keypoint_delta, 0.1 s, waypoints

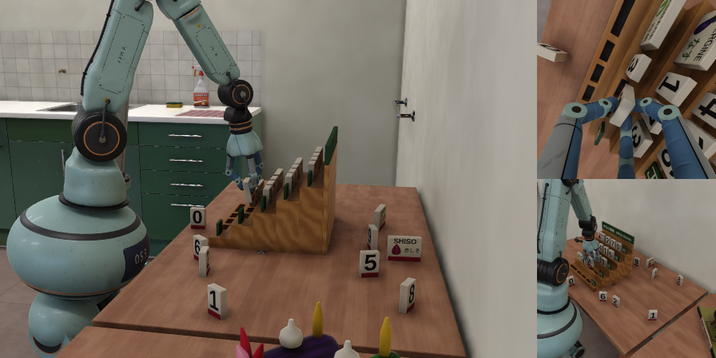R -48 376 1471, 15 98 9, 97 -13 -20, 18, tips 0 -22 146, 12 7 146, -13 7 146. Base. Camera 1333, 0 24 97, 100 0 0

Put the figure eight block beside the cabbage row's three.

R500510500514498499486502505t500506498i497497498m506495497 B501500500
